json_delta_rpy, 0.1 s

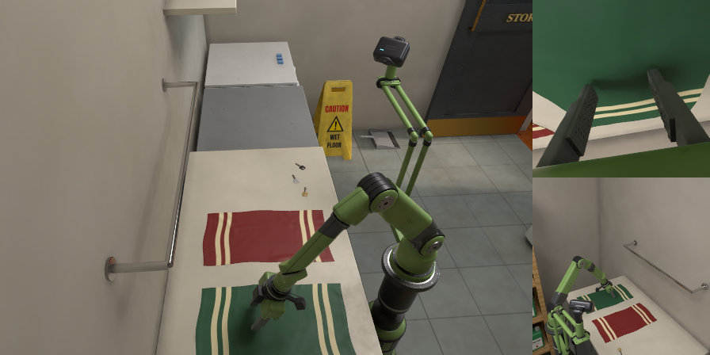R 484 122 19, 42 1 -91, -3 100 0, 59. Camera 479 595 984, -5 -73 -68, -100 6 0

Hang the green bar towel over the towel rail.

{"arm": {"position": {"x": 0.0, "y": 0.0, "z": -1.0}}}
